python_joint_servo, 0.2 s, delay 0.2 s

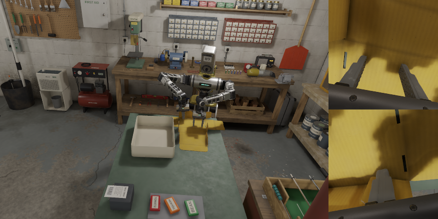R joints 112 37 -118 97 -67 68 -138, 459 -141 882, -2 16 -99, 16 -97 -16, 0. L joints 99 4 -104 65 -82 79 -112, 535 -4 876, 12 2 -99, 15 -99 0, 61. Torso joints 320. Base. Camera 2134 28 1926, -85 -18 -50, -23 97 5
right.servo_j([1.961, 0.643, -2.062, 1.697, -1.166, 1.182, -2.405])
right.gripper.move(0.000)
left.servo_j([1.732, 0.075, -1.818, 1.127, -1.430, 1.385, -1.961])
left.gripper.move(0.061)
torso.move(0.320)
base.move(0.000, 0.000, 0.000)

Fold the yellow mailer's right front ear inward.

right.servo_j([1.926, 0.655, -2.048, 1.566, -1.148, 1.231, -2.533])
left.servo_j([1.704, 0.075, -1.833, 1.126, -1.438, 1.364, -1.976])
left.gripper.move(0.062)
torso.move(0.319)
